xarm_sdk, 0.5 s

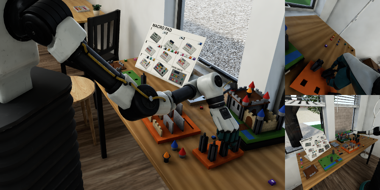R 341 -658 81, 0 0 -100, -61 -79 0, 20, tips 15 22 124, 15 72 125, 6 43 74, -10 41 66, -22 39 60. Base. Camera -493 -713 728, 78 37 -50, 43 -90 0
arm.set_servo_cartesian([341.3, -657.7, 81.5, -180.0, 0.2, -37.4])
arm.set_gripper_position(180)
arm.move_thumb(14.8, 22.1, 124.1)
arm.move_index(14.6, 71.6, 125.5)
arm.move_middle(6.3, 43.2, 73.8)
arm.move_ring(-10.2, 40.7, 65.6)
arm.move_little(-21.6, 38.7, 59.9)
base.move(0.0, 0.0, 0.0)

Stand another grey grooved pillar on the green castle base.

arm.set_servo_cartesian([340.8, -658.7, 77.0, -180.1, 0.2, -37.5])
arm.set_gripper_position(140)
arm.move_thumb(14.8, 26.1, 124.1)
arm.move_index(14.6, 65.6, 125.5)
arm.move_middle(6.2, 43.4, 74.1)
arm.move_ring(-10.3, 40.6, 65.0)
arm.move_little(-21.3, 38.6, 60.0)
